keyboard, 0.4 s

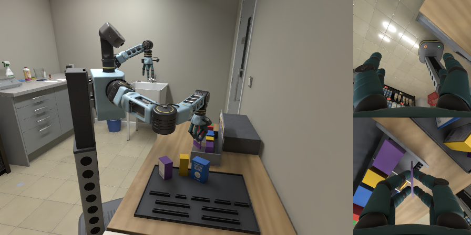R 131 444 926, 0 100 0, -87 0 -49, 0, tips 18 -7 131, 19 8 131, -19 8 131, -19 -7 131. L -213 210 1523, 0 100 0, 42 0 -91, 112, tips 19 66 131, 19 -66 131, -19 -66 131, -19 66 131. Base. Camera 1431, 1 34 94, 100 -4 0

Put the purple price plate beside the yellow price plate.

R> f27 k1 e3
